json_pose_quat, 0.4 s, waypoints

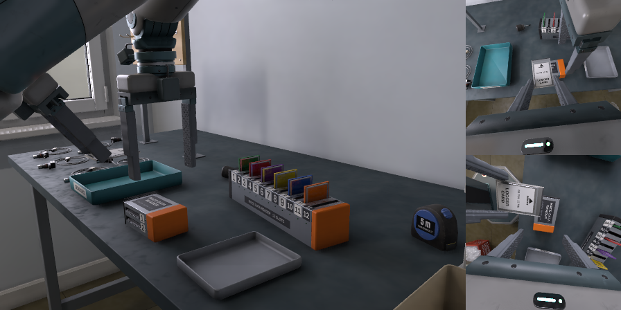R 472 -141 135, 0 0 -100, 99 -12 0, 105. L 391 -50 167, 61 -7 -79, -12 -99 0, 53. Camera 30 -720 329, 71 66 -24, 67 -74 -3
{"right": {"position": [0.472, -0.141, 0.135], "rotation": [0.000, 0.749, 0.663, 0.000], "gripper": 0.105}, "left": {"position": [0.391, -0.050, 0.167], "rotation": [0.019, 0.944, -0.058, 0.323], "gripper": 0.053}}

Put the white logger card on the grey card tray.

{"right": {"position": [0.492, -0.142, 0.183], "rotation": [0.000, 0.749, 0.662, -0.002]}, "left": {"position": [0.398, -0.088, 0.164], "rotation": [0.025, 0.942, -0.076, 0.325], "gripper": 0.043}}
